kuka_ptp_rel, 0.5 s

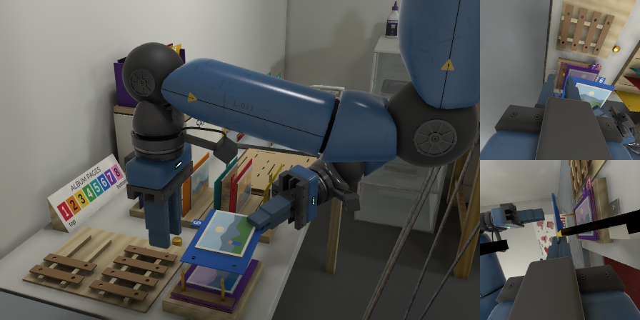R joints -46 -6 64 125 -37 -50, 301 178 99, 23 96 -13, 5 -15 -99, 4. L joints 22 -9 112 0 -103 -7, 359 328 142, 0 0 -100, 26 -97 0, 25. Torso joints 830. Base. Camera -43 731 509, 51 -75 -42, -82 -57 0

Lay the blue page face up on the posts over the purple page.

R: PTP_REL {A1 -1.59, A2 2.91, A3 -3.67, A4 2.70, A5 0.64, A6 -2.27}
R: GRIP(0.0)
L: PTP_REL {A1 -1.94, A2 6.01, A3 -8.58, A4 -0.02, A5 2.52, A6 1.93}
